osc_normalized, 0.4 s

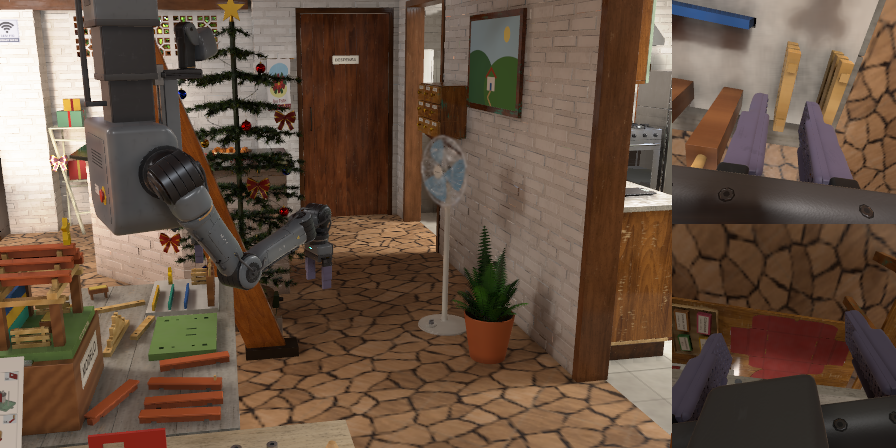R 534 -4 999, 0 0 -100, 0 -100 0, 94. L 363 658 921, 0 0 -100, 34 94 0, 27. Base. Camera -393 -1786 1692, 47 85 -25, 87 -49 -1

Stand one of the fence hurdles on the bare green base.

[0.000, 0.000, 0.000, 0.000, 0.000, 0.000, -1.00, 0.020, -0.012, -0.019, 0.000, 0.001, -0.005, 0.43, 0.000, 0.000, 0.000]
